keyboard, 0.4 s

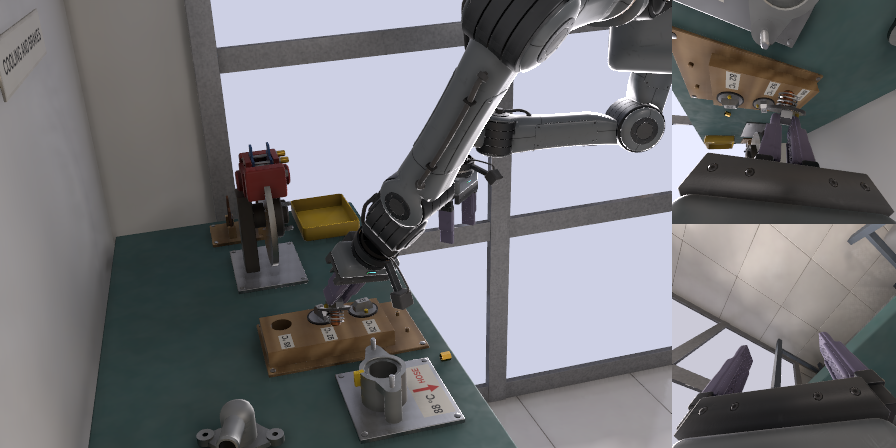R 213 645 1435, 0 100 0, -55 0 -83, 94. L -38 573 1050, -45 77 44, -85 -22 -48, 13. Base. Camera 715, -3 40 92, 100 7 0

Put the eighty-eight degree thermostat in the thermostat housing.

L> d47 r17 s76 i17 e14 l3 x5
